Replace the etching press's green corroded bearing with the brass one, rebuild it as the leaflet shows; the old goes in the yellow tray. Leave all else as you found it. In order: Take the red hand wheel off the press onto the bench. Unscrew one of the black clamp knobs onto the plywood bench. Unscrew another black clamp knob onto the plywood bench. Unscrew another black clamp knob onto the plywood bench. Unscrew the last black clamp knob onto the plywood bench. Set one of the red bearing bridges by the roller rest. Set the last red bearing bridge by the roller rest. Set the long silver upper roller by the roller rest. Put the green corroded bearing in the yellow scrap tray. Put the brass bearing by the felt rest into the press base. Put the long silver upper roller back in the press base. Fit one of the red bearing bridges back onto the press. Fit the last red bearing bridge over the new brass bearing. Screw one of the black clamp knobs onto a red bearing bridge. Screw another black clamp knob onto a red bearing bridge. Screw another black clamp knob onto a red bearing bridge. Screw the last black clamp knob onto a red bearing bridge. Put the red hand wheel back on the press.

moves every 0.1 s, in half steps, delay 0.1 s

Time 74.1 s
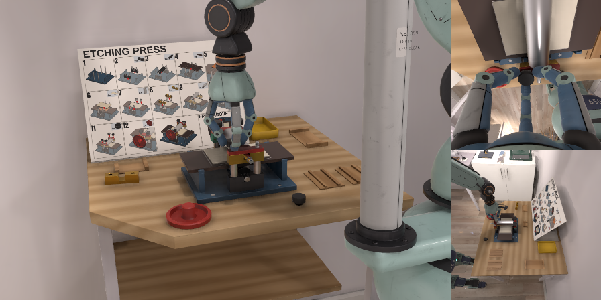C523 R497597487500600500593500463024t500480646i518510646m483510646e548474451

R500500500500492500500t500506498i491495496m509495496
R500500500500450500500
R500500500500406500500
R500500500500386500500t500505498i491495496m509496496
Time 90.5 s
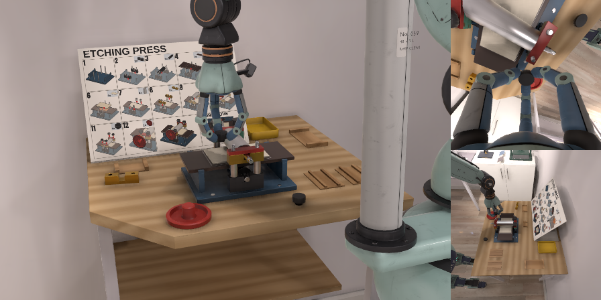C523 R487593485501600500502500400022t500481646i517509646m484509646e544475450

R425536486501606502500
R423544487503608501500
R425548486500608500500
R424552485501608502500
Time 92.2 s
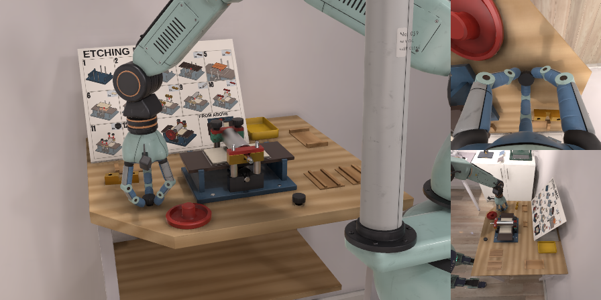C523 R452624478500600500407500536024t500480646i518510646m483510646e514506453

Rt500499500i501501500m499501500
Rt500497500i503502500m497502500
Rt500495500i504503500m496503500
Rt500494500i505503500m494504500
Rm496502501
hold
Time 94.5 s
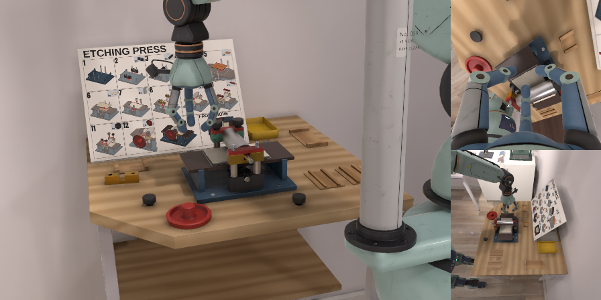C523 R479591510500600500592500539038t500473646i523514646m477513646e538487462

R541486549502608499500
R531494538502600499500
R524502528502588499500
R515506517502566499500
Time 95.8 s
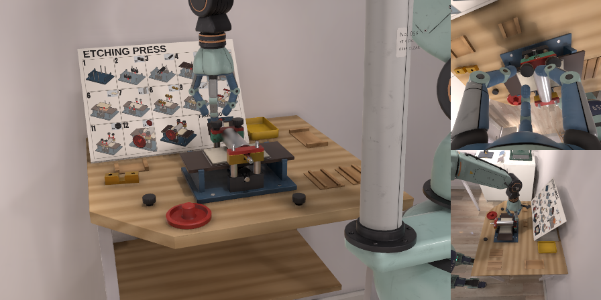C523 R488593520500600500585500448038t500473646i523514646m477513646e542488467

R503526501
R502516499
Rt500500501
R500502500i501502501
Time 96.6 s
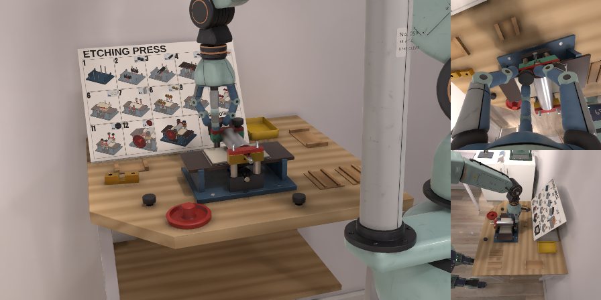C523 R488597521500600500585500448030t500478647i521511647m480511646e541489468

Rt500502500i498499500m502499500
Rt500505498i493497497m506497497
Rt500512495i486492493m514492493
Rt500518491i478488487m522488487
Rt500518491i479488487m522487487
hold
Rm521488487
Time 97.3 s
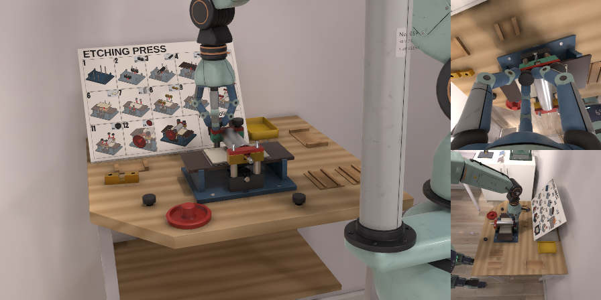C523 R488597521500600500585500448021t500481646i516509645m484509645e541489468

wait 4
R502496499
hold
hold
R502496499500482500500
R502496499500466500500
R502496499500460500500
R502496499500458500500
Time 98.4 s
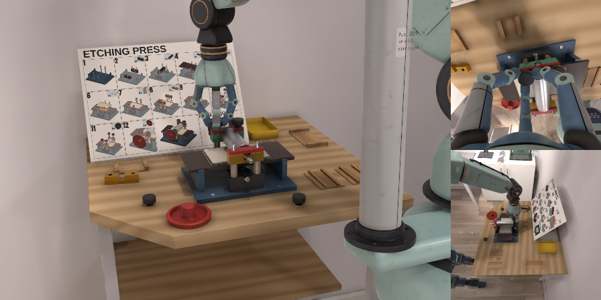C523 R488597521500600500593500462021t500481646i515511645m483507645e541489468

R502496499500458500500t500517491i482485487m523492487
R502496499500458500500
R502496499500448500500i485482488m525496487
R502496499499436498500i486481488m526498487
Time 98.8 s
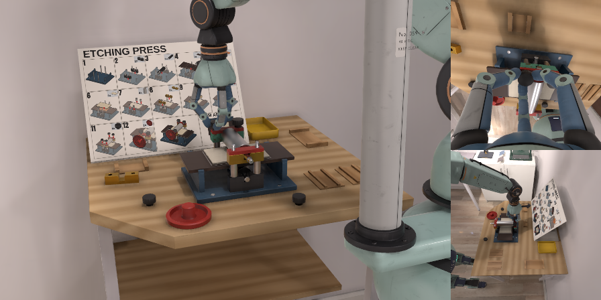C523 R488597521500600500600500500021t500482646i512514645m481502645e541489468

R502496499499416498500i487479488m527501488
R502496499498396501500i488478488m527502488
R502496499498388501500
R501496502500388500500
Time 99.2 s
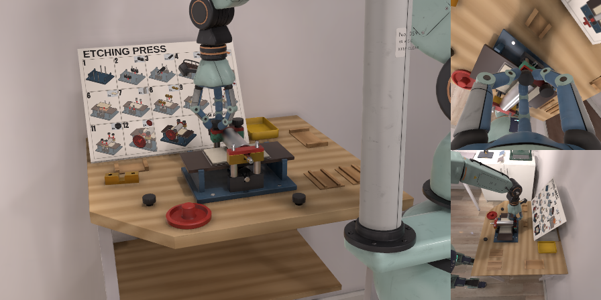C523 R488597520500600500582500558020t500482646i517509646m485508645e541489468

R497496504500386500500i480484486m520495489
R495496504499386503500
R495496504499388503500i477485485
R496496502500388500500
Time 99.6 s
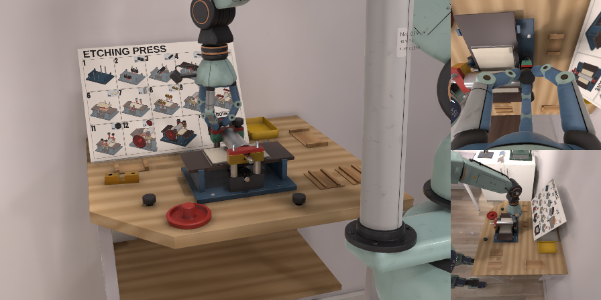C523 R489597520500600500499500600020t500482646i519508646m487509645e541489468

R496496500500386500500
R496496500498386501500i478485486
R496496500498386501500
R496496497500388500500
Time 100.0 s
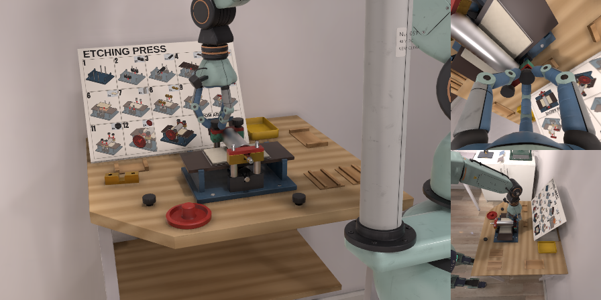C523 R489597521500600500431500572020t500482645i519509646m487509645e541489468

R496496497500388500500
R498496496500388500500
R498496496498388501500
R499496494498388501500
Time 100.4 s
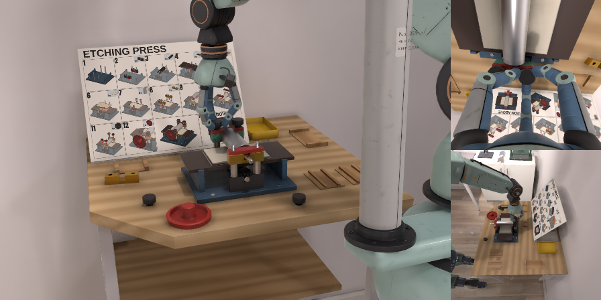C523 R488597521500600500400500495020t500482645i519509646m486509645e541489468

R500496496500388500500
R502496495500388500500i477484485m519494489
R502496495500388500500i478485486
R503496496500388500500i477485485
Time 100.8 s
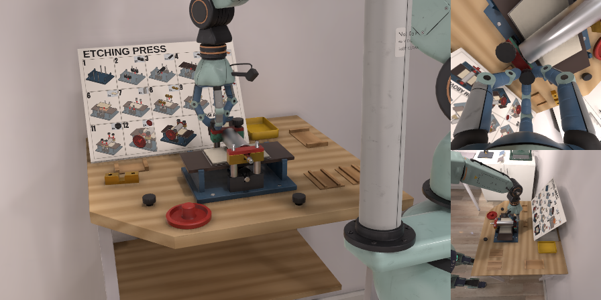C523 R488597521500600500446500416020t500482645i519509646m486509645e541489468

R505496496500388500500
R505496497500388500500t500512494i482488489m515495492
R505496497500386500500t500504498i494495497m505499498
R504496500500394500500t500499500i501500500m500501500
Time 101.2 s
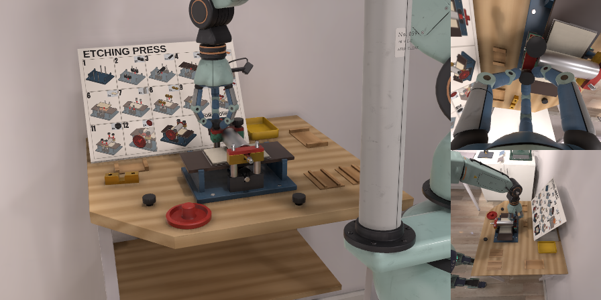C523 R487597521500600500519500402021t500482645i518510646m485508645e541489468

R504496500500436500500t500497500i504501500m498502500
R504498500500478500500t500496500i505501500m498504500
Rt500494500i505503500m495505500
Rt500494500i503502500m495505500
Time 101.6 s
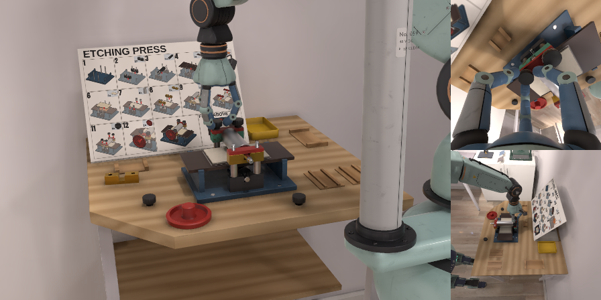C523 R488597520500600500555500416029t500478646i521511646m481510646e541489468

R500500500499508498500i503503501
R500496500500548500500t500498501i503503502m498501501
R500494500500594500500i503503502
R500494500500614500500i501501501
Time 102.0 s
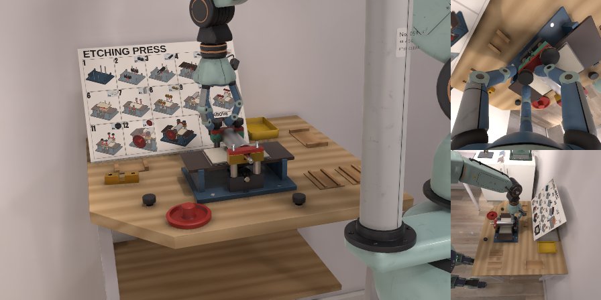C523 R488596520500600500521500402039t500473647i524514647m476514647e541488468

R500498500500616500500
R500500500502618499500i499499500
R500502500502618499500
R500500500500618500500
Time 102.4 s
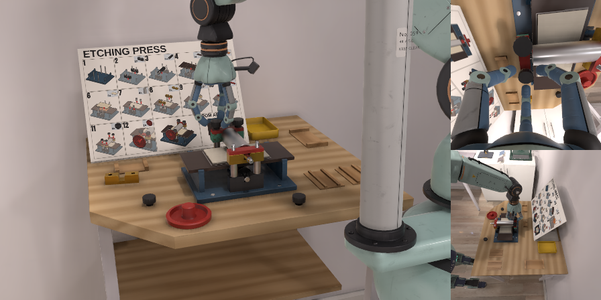C523 R488596520500600501436501423039t500473647i524514647m477514647e541488468

R500500500500618500500
R500500500500616500500
R500500500500618500500
R500500500500618500500
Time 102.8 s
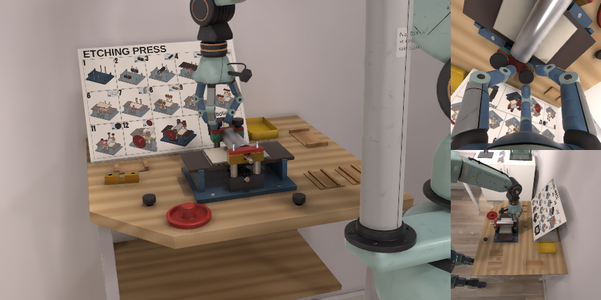C523 R488596520500600500401500490038t500473647i523513647m477514647e541488468

R500500500500618500500
R500500500500618500500
R500500500500618500500
R500500500500618500500
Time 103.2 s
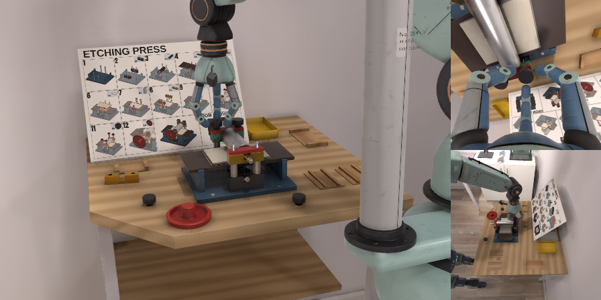C523 R488596520500600500439500579038t500473647i523513647m477514647e541488468

R501500502502618499500
R501500502502618499500
R500500500500616500500
R499500498500618500500
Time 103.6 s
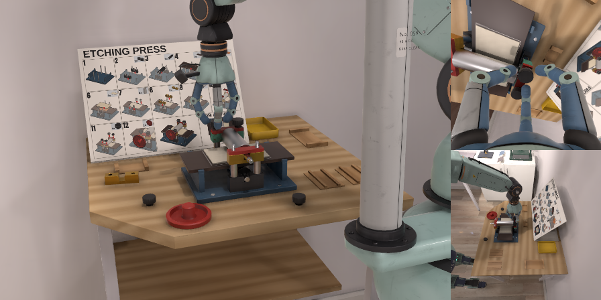C523 R488595521500600500524500597038t500473647i523513647m477514647e541489468

R500500500500618500500
R500500500502618499500
R500500500502616499500
R500502500500618500500
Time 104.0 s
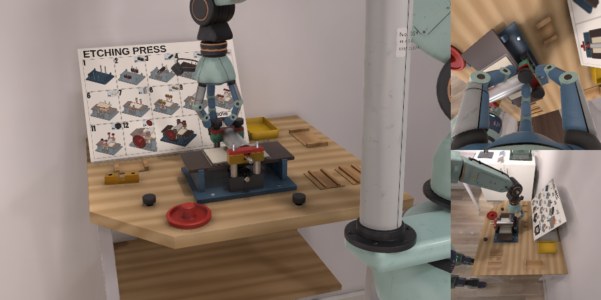C523 R488596521501600500586499552038t500473647i523513647m477514647e541489468

R500504500500618500500t500505500i495497500m504497500
R500504500502618499500
R500504500502608499500t500506500i494497500m505497500
R500502500500566500500t500501500i498499499m501499500
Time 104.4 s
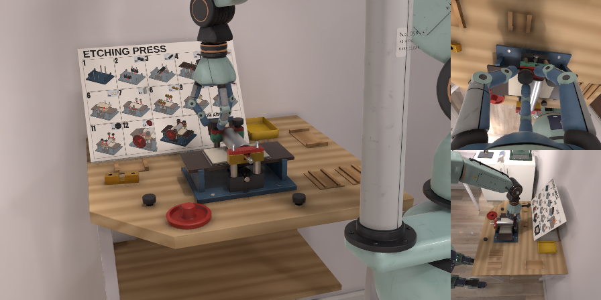C523 R488596521500600500594500466030t500477647i520511647m480511647e541489468

R500500500500524500500t500505498i494496497m506497498
Rt500509497i489494495m510494496
Rt500507498i491495497m508495497
R500500500500492500500t500507498i490495496m509495496
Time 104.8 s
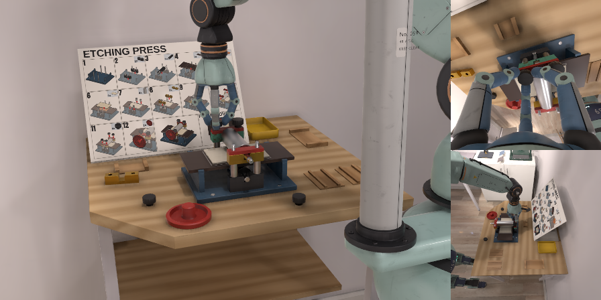C523 R488597521500600500585500447023t500480646i516509646m483510646e541489468

R500500500500450500500t500507497
R499500498500406500500m510495495
R499500498500386500500t500508497i490494495m511495495
R500498500498380501500t500509496i489493494m512494494
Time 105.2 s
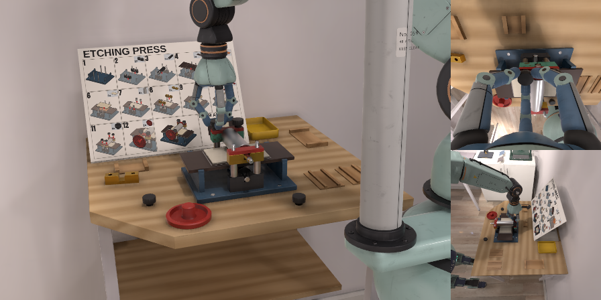C523 R488597521500600500600500504022t500480646i516509646m483510646e541489468

R502498499498380501500t500510495i487492493m513493493
R502500499500384500500
R502498499500384500500
R502498499498382501500t500510496i487493493
